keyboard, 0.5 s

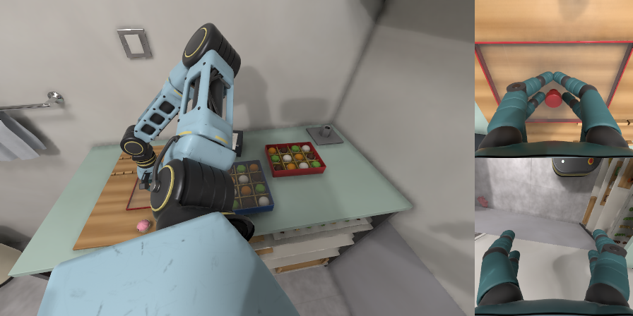R 476 316 -124, 0 100 0, -35 0 94, 112, tips 19 -66 131, 19 66 131, -19 66 131, -19 -66 131. L -281 524 382, 0 100 0, -99 0 -11, 0, tips 19 6 131, 19 -8 131, -19 -22 132, -19 22 131. Base. Head 70 44. Camera 560, 0 70 72, 100 0 0

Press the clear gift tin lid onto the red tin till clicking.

L> r26 thumb 0 -3 -2 index 0 1 -2 middle 0 8 -2 ring 0 -7 -2
